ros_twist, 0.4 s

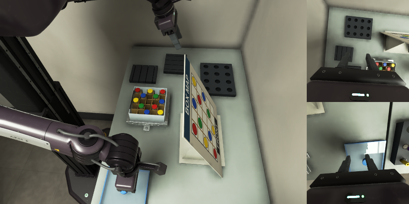R 277 -239 54, 0 0 -100, -2 -100 0, 46. L 388 230 207, 39 0 -92, 0 -100 0, 50. Base. Camera 392 -420 708, -11 58 -80, 99 11 -5

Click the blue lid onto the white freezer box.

right_twist: {linear: {x: -0.064, y: -0.059, z: 0.001}, angular: {x: -0.02, y: 0.00, z: -0.02}}
right_gripper: {position: 0.046}
left_twist: {linear: {x: -0.001, y: 0.000, z: 0.000}, angular: {x: 0.00, y: 0.00, z: 0.00}}
left_gripper: {position: 0.050}
cmd_vel: {linear: {x: 0.000, y: 0.000}, angular: {z: 0.000}}
